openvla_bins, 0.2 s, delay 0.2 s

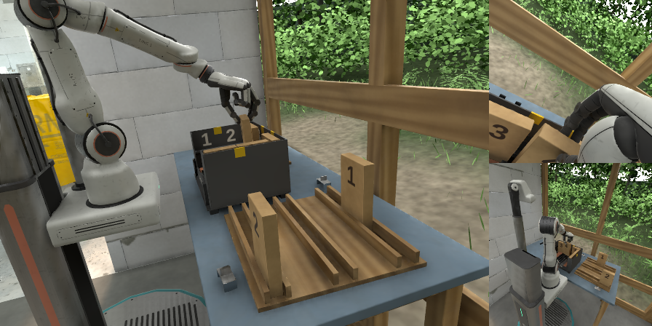R -2 -173 1128, 29 89 35, 95 -30 -2, 24, tips 20 43 176, 34 88 178, 9 89 178, -14 61 80, -31 60 73. Base. Camera 475, -11 -94 -32

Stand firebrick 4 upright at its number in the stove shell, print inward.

131 128 132 127 117 124 17 128 128 128 128 128 128 128 128 128 128 128 128 128 128 128 128 128 128
